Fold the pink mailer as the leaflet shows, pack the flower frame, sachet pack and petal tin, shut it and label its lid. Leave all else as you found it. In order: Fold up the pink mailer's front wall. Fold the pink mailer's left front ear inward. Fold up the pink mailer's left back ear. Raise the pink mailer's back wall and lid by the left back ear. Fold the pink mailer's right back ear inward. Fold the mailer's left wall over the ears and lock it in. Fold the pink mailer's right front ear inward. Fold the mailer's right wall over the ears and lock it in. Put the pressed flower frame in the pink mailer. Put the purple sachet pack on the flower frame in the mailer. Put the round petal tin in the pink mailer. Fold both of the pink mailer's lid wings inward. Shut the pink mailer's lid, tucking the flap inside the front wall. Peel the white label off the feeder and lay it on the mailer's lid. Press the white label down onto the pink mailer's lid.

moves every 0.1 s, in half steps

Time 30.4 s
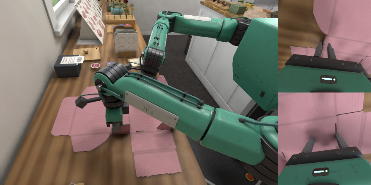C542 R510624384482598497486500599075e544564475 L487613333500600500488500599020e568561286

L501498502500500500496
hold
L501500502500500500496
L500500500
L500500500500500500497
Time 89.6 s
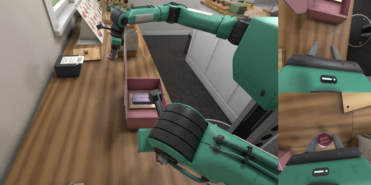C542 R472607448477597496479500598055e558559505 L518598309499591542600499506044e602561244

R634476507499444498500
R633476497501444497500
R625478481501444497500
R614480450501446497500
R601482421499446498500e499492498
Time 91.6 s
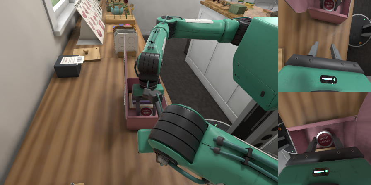C542 R515618352500598479400499494055e541564453 L518598309499591542600499506044e602561244

R500546504498502501517
R500516504
R502506504500500500500
hold
R501492502
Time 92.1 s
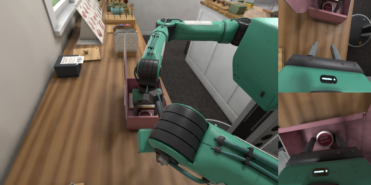C542 R514624352500598479400499495072e541567454 L519598309499591542600499506044e602562244

R504450503
R508410503
R506430504
R504474503
hold
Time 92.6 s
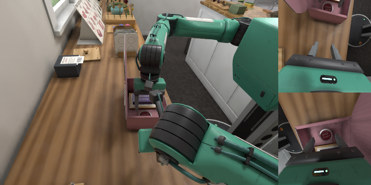C542 R515611352500598479400499495072e541561454 L519598309499591542600499506044e602562244

hold
hold
hold
R507452523500500500472 L488450520508500503500
R509410547 L472406537517500502500
R504418579493504499500 L465390545519500502500e457470535
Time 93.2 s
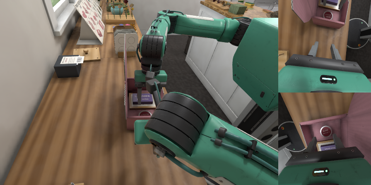C542 R516602357500598479400499495047e541557458 L515588312498588547600499506044e599560247

R498452602487508497500e515494604 L455402543519500502500e452470543
R494468615487510496500e525502615 L426428540520500499500e434482561
R493468614486510494500e531504612 L409458533519500497500e425492577
R493468614486510494500 L438484519513500498500
R495466613487510496500 L479496507
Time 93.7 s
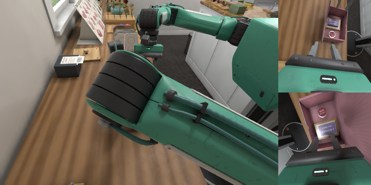C542 R514591386501594466400502504044e549557489 L498572321500579561600497505044e584554261

R499466611487508496500
R496464610485508497500
R483458603483502498500e551508577 L503500501
R468448591478494500500e544502559
R453442571476488506500
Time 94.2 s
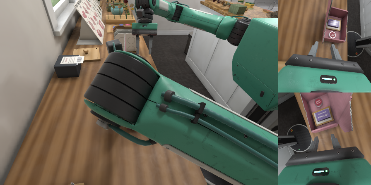C542 R511580415501587451400505506044e564560513 L498572321499579561600497505044e584555261

R440442549477484507500
R417458509480486506500
R405480477486490503500
R438494476
R481500489
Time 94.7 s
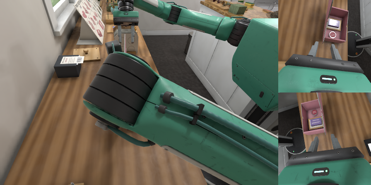C542 R491571418505579438400501494044e558561506 L497572321499579561600497505044e584555261

hold
hold
hold
hold
R502498499
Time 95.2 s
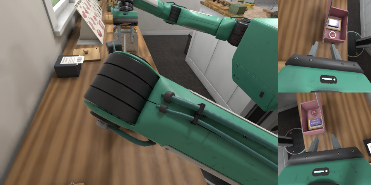C542 R490571418504579438400501495044e558561506 L497572321499579561600497505044e584555261

R503502496e499494494 L502502504e496496502
R505524475e491504491 L501522520e494506505
R506548454e489518483 L498544535e489518510
R507562444 L495556543
R507556447498500501460 L494550541500500500460
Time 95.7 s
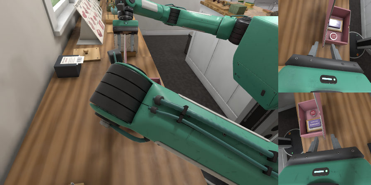C542 R491579411504579438400501495044e556563503 L497579327499579561600497505044e583558262

R506534468498502501460 L499528525500500500460
R503508489500502500460 L505506509501500502468
hold
R503496501 L502496499500500500500
L502498499
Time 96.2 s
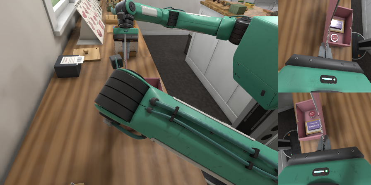C542 R492585406503578438400501496002e556566502 L496584331498579561600498505002e582560263

hold
hold
hold
hold
R503496501503514496500 L503498501499486494500
R504496500502530490500 L505496502498470487500
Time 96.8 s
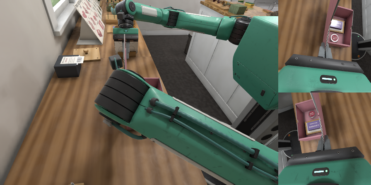C542 R491585406502579438400503500002e556566502 L496584331497579561599496510002e582560262

R507496496503536487500 L507496501497464486500
R507494496505534488500 L508496503497466486500e509484491
R509496495504536491500 L509496504496464488500
R512496496504538494500 L510496506494462492500
R513496495506536495500 L513496507495464494500
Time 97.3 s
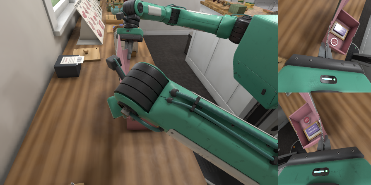C542 R493585405489581442407512534002e558563506 L498584332485582556589487543002e587556257

R512494494505536497500 L513494507495464494500
R513496491506538499500 L512496510494462496500
R515496490506538499500e498474496 L513496511495462498500e511474495
R516496487506536499500 L514494511493464499500
R516494487505536502500 L514494513493464499500
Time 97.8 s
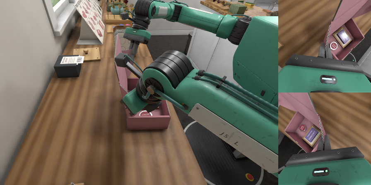C542 R496584403471584453425511566002e559557507 L501583334468585543568489572002e591550254

R516496487505536502500 L513496516494464501500
R515498486505536502500 L514498515494466501500
R514498484504534503500 L513496516494466501500
R514498484505534504500 L512498519495466503500
R516498483505534504500 L513498520496466505500e489470519
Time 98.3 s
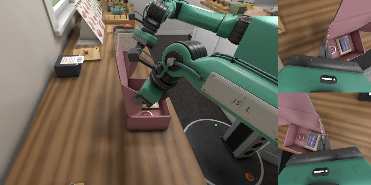C542 R499584400456584469450506586002e557552502 L503583337455586526541494591002e591544255

R516498483504534507500 L515498520495466507500e487472523
R515500481502534508500e483482462 L513498520495466507500e480480526
R515502481502532508500 L511500521497468508500e480484526
R515502481501530511500 L513502520497470511500
R519506481500530513500 L515504521497472515500
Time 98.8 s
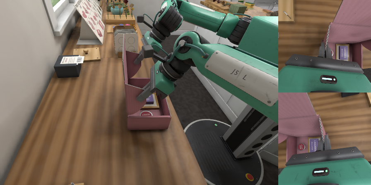C542 R502584397441580492487501599002e552547493 L506584341442582502503500600002e588537261

R522508482499524521500 L519506519499476521500
R526510485498518526500 L523510518500482527500
R528516488496510531500 L526514516499490532500
R529520490498504535500 L527516513498498535500
R528524493499498537500e494516488 L526520511496502536500e495524496
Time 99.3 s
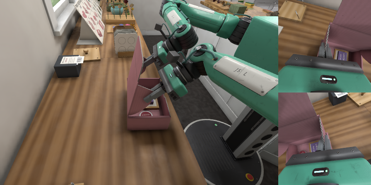C542 R507587395424564503506502600002e549549486 L511587343426566489484498599002e586539263

R526526493500496536500 L526522511496506536500e495528498
R525530496500494536500 L524524512496506536500e490538498
R524532494500494536500 L522524511495506534500e487542502
R522532495502494535500 L521526510493508535500e488544504
R520532494503494532500 L518526509493510530500e491544505
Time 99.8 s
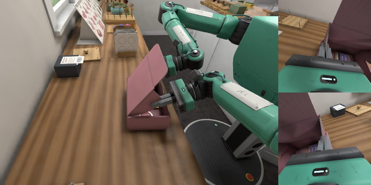C542 R513594395404529502504506600002e546555482 L517594343406531488486495599002e583549263

R515522494504494516500 L512516510496508518500e495528503
R511512495504496503500 Le497508504
R506508495 L504498512
hold
L503500510496506497520
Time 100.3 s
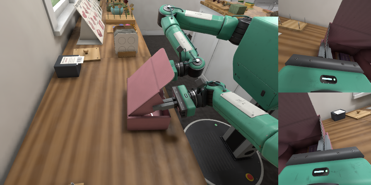C542 R515596395402519501503507600002e546558480 L519596343403522488487494599002e583553263

L503500505494510496500
L509496500492512493528
L540478491493508481500e529464474
L573462489493508465500e543438469
L561458475481514458500e562424459
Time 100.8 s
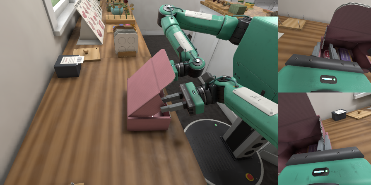C542 R515596395402519500501506600002e546557480 L525593343405532493493500600030e589545258

L532462457467520458516e576422454
L515464450463524458500
L510462454464526460500
L499460471466530461500
L486456487467534463500
